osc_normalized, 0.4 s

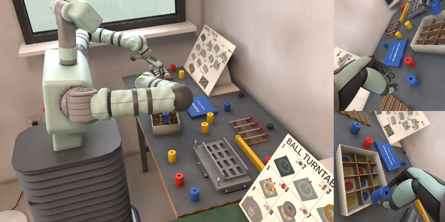R 410 32 885, -2 -9 -100, 92 39 -5, 16, tips 13 18 105, 12 58 105, 5 37 56. L 456 333 918, 0 0 -100, -81 58 0, 13, tips 12 -27 104, 17 -52 105, 3 -53 106. Base. Camera 111 -1150 1648, 21 82 -53, 96 -29 -6

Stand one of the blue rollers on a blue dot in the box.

[0.005, 0.050, -0.006, -0.002, 0.004, 0.027, 0.98, 0.000, 0.000, 0.000, 0.000, 0.000, 0.000, 0.000, 0.007, -0.019, -0.001, -0.002, 0.001, 0.000, 0.000, 0.000, 0.68, 0.000, 0.000, 0.000, 0.000, 0.000, 0.000, 0.000, 0.000, 0.000, 0.000, 0.000, 0.000]
